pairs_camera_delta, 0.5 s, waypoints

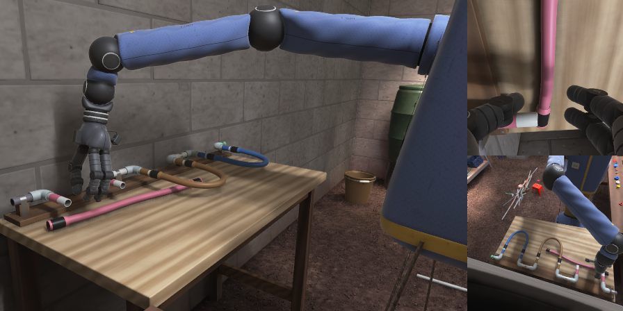R -384 91 910, -14 99 2, 79 12 -60, 51, tips 0 -38 177, 15 36 179, -15 36 178. Base. Camera 395, 4 -97 -24

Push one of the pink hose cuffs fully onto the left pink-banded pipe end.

position x=-4 y=+47 z=-1 grip=-18 thumb thumb_x=+0 thumb_y=+12 thumb_z=+0 index index_x=+0 index_y=-13 index_z=+0 middle middle_x=+0 middle_y=-12 middle_z=+0
